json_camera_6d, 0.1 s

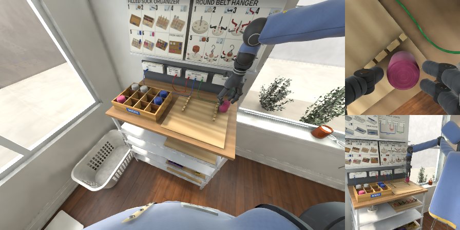R 331 -85 706, 1 68 73, 92 -29 25, 56, tips 0 -40 177, 15 38 178, -15 38 178. Camera 547, 0 -68 -73
{"arm": {"position": [0.331, -0.085, 0.706], "rotation": [-0.384, -0.674, 0.631, 0.923, -0.287, 0.255], "gripper": 0.056, "thumb": [0.000, -0.040, 0.177], "index": [0.015, 0.038, 0.178], "middle": [-0.015, 0.038, 0.178]}}

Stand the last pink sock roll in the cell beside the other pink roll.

{"arm": {"position": [0.331, -0.085, 0.706], "rotation": [-0.384, -0.675, 0.630, 0.923, -0.287, 0.255], "gripper": 0.050, "thumb": [0.000, -0.036, 0.177], "index": [0.015, 0.034, 0.178], "middle": [-0.015, 0.034, 0.178]}}
